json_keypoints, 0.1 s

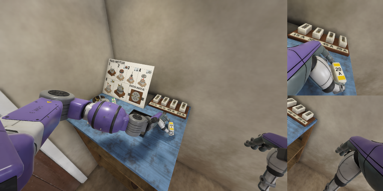R 434 -162 983, 0 0 -100, 100 0 0, 96, tips 15 -12 123, 21 106 124, 4 106 125, -13 107 122. L 529 97 859, 29 -73 -62, -93 -37 0, 34, tips 15 -12 124, 14 -78 125, 6 -45 63, -10 -44 56. Base. Head 31 35. Camera 175 46 1287, 70 43 -57, 52 -85 0
{"right": {"points": [434.0, -161.8, 1102.9, 375.7, -161.8, 983.1, 491.7, -161.8, 982.8], "thumb": [14.9, -12.0, 123.1], "index": [21.1, 105.6, 124.2], "middle": [3.9, 106.3, 125.3], "ring": [-12.6, 106.7, 121.6]}, "left": {"points": [493.9, 184.1, 933.4, 503.6, 86.5, 859.1, 554.2, 106.7, 859.2], "thumb": [15.0, -11.9, 124.4], "index": [14.3, -78.0, 125.3], "middle": [6.2, -44.7, 62.9], "ring": [-10.0, -43.5, 55.8]}, "base": [0.0, 0.0, 0.000], "head": [0.547, 0.603]}

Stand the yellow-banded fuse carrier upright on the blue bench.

{"right": {"points": [433.9, -161.8, 1102.7, 375.7, -161.8, 982.8, 491.6, -161.7, 982.5]}, "left": {"points": [493.9, 184.3, 933.6, 503.2, 86.5, 859.4, 554.7, 107.1, 859.5], "thumb": [15.0, -11.4, 124.4], "index": [14.3, -78.4, 125.3], "middle": [6.2, -44.7, 62.8], "ring": [-10.0, -43.6, 55.8]}, "base": [0.0, 0.3, 0.000]}
